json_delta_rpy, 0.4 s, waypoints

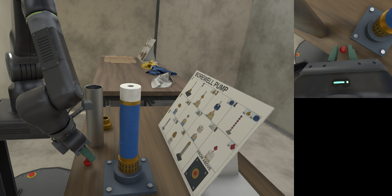R 331 -328 761, 40 30 -86, 59 -81 -1, 32. Base. Camera 406 -839 1129, 18 92 -33, 98 -17 6

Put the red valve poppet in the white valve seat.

{"arm": {"position": {"x": -0.3, "y": 0.3, "z": -8.0}, "rotation": {"roll": -0.1, "pitch": 0.0, "yaw": 0.0}}}
